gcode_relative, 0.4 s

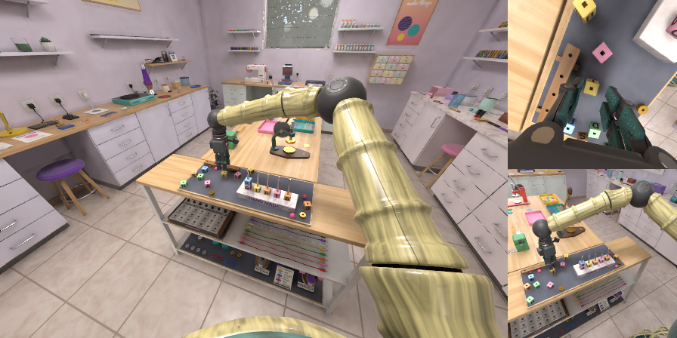R 867 -15 91, -2 0 -100, -94 35 1, 40. Base. Head -12 36. Camera 137 -18 578, 79 -17 -59, -21 -98 0

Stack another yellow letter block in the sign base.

G91 G1 X1.6 Y1.2 Z-6.7 A0.3 B-0.1 C0.7 S40.4
